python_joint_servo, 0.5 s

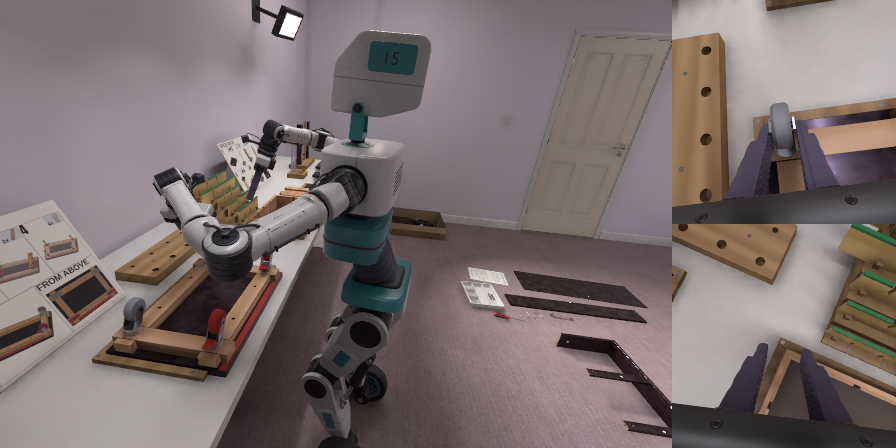R joints 94 30 -78 107 -99 89 51, 485 -57 169, 31 15 -94, 43 -90 0, 40. L joints 60 67 -51 105 -77 82 -46, 456 248 108, 10 -50 -86, -98 -18 0, 28. Torso joints 350. Base. Camera -173 984 569, 26 -88 -39, -95 -31 6
right.servo_j([1.636, 0.522, -1.365, 1.875, -1.721, 1.561, 0.894])
right.gripper.move(0.040)
left.servo_j([1.039, 1.162, -0.888, 1.825, -1.343, 1.424, -0.802])
left.gripper.move(0.028)
torso.move(0.350)
base.move(0.000, 0.000, 0.000)

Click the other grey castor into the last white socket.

left.servo_j([1.010, 1.167, -0.895, 1.824, -1.351, 1.393, -0.821])
left.gripper.move(0.000)
